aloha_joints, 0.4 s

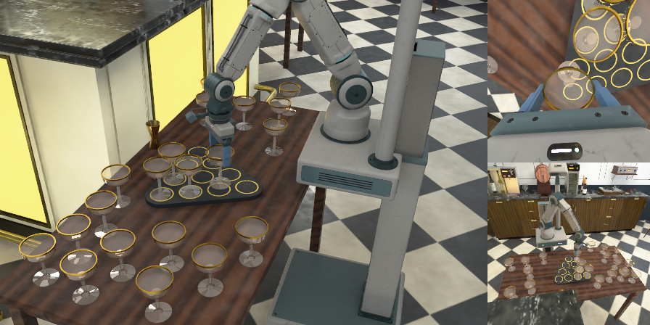R joints -24 27 18 119 -13 36 7, 399 273 171, 1 1 -100, 69 -72 0, 87. Torso joints 595. Base. Camera -89 1542 1015, 26 -80 -54, -95 -31 1
[-0.413, 0.466, 0.316, 2.075, -0.236, 0.622, 0.120, 0.79, 0.595, 0.000, 0.000, 0.000]

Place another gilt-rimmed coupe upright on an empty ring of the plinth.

[-0.217, 0.497, 0.293, 2.063, -0.240, 0.604, -0.093, 0.76, 0.595, 0.000, 0.000, 0.000]
